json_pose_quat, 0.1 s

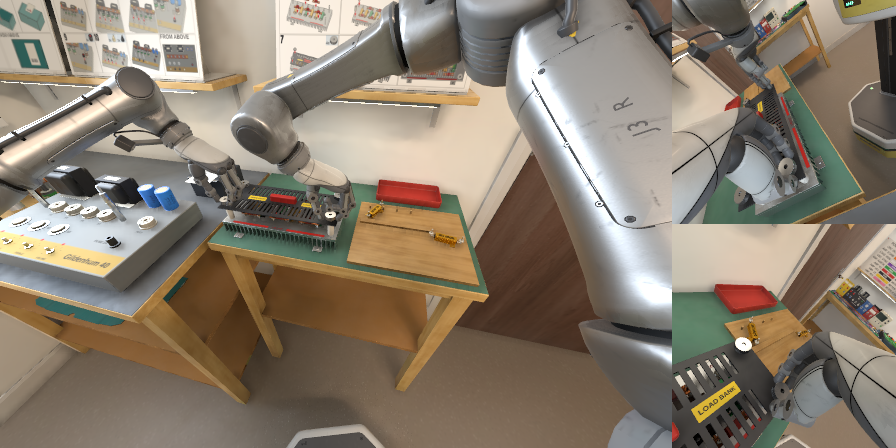R 549 -24 99, 0 0 -100, 6 -100 0, 22, tips 15 32 135, 26 69 136, 7 71 135, -11 43 71. L 633 240 99, 1 0 -100, 22 98 0, 22, tips 16 -33 134, 26 -71 135, 7 -72 135, -11 -44 71. Base. Head -5 41. Camera 140 -4 420, 75 -6 -65, -8 -100 0
{"right": {"position": [0.549, -0.024, 0.099], "rotation": [0.000, -1.000, -0.028, -0.002], "gripper": 0.022, "thumb": [0.015, 0.032, 0.135], "index": [0.026, 0.069, 0.136], "middle": [0.007, 0.071, 0.135], "ring": [-0.011, 0.043, 0.071]}, "left": {"position": [0.633, 0.240, 0.099], "rotation": [0.005, 0.110, 0.994, -0.002], "gripper": 0.022, "thumb": [0.016, -0.033, 0.134], "index": [0.026, -0.071, 0.135], "middle": [0.007, -0.072, 0.135], "ring": [-0.011, -0.044, 0.071]}, "base": [0.000, 0.000, 0.000], "head": [-0.082, 0.708]}

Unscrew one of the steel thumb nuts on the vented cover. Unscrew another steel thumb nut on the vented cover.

{"right": {"position": [0.549, -0.024, 0.098], "rotation": [-0.004, -0.999, 0.032, -0.001], "gripper": 0.006, "thumb": [0.016, 0.037, 0.134], "index": [0.025, 0.068, 0.136], "middle": [0.007, 0.067, 0.135], "ring": [-0.011, 0.043, 0.072]}, "left": {"position": [0.633, 0.239, 0.099], "rotation": [-0.001, 0.172, 0.985, -0.001], "gripper": 0.019, "thumb": [0.016, -0.036, 0.134], "index": [0.025, -0.070, 0.135], "middle": [0.006, -0.071, 0.135]}}
